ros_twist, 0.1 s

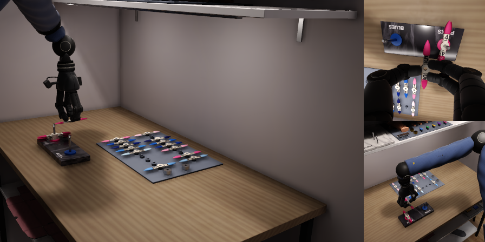R 639 -543 103, -4 -9 -100, 58 81 -10, 10, tips 0 -17 158, 15 16 160, -15 16 160. Base. Camera -592 -1293 534, 92 26 -29, 28 -96 3

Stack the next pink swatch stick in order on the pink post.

twist: {linear: {x: -0.024, y: 0.178, z: -0.020}, angular: {x: 0.06, y: 0.02, z: 0.10}}
gripper: {position: 0.000}
thumb: {thumb_x: 0.000, thumb_y: 0.000, thumb_z: 0.000}
index: {index_x: 0.000, index_y: 0.000, index_z: 0.000}
middle: {middle_x: 0.000, middle_y: 0.000, middle_z: 0.000}
cmd_vel: {linear: {x: 0.000, y: 0.000}, angular: {z: 0.00}}
